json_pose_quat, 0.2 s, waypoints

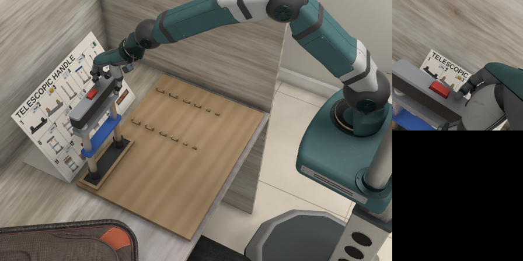R 687 291 368, 0 23 -97, 99 11 3, 29, tips 15 16 125, 15 77 125, 6 44 74. Base. Camera -82 989 1456, 34 -51 -79, -83 -56 1
{"arm": {"position": [0.687, 0.291, 0.368], "rotation": [0.076, -0.661, -0.742, -0.086], "gripper": 0.029, "thumb": [0.015, 0.016, 0.125], "index": [0.015, 0.077, 0.125], "middle": [0.006, 0.044, 0.074]}, "base": [0.000, 0.000, 0.000]}

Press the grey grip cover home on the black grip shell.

{"arm": {"position": [0.688, 0.291, 0.384], "rotation": [0.077, -0.661, -0.741, -0.085], "index": [0.014, 0.077, 0.126]}}
